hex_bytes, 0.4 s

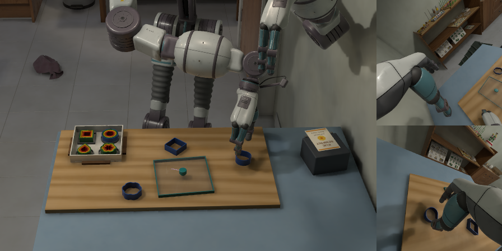R 186 1208 1595, 0 100 1, -46 1 -89, 40, tips 22 16 153, 22 100 155, 9 54 93. L 220 798 1440, 0 100 0, 27 0 96, 119, tips 21 13 152, 30 -130 154, 6 -130 154. Base. Camera 2077, 1 58 81, 100 -1 0

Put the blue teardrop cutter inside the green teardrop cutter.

8108058FA7FB7F2818A8E800800800800800800800800800800800800800800800000800800800800800800800800800800800800
